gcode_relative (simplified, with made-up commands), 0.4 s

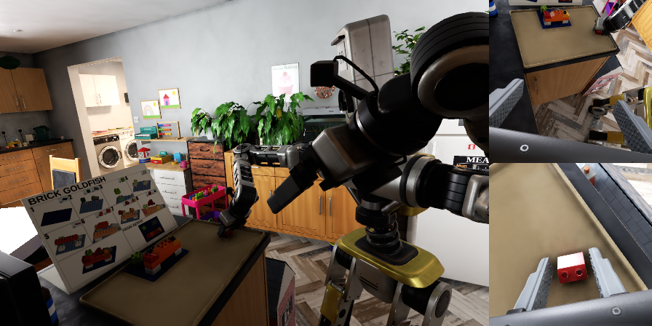R 334 -379 936, 12 -57 -81, -98 -21 0, 46. L 457 171 1283, 1 -74 -68, -100 -5 3, 110. Base. Camera 703 417 1413, -49 -84 -25, -85 52 -7

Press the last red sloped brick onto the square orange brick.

T1 G91 G1 X0.0 Y0.0 Z0.0 A0.0 B0.0 C0.0 S0.2
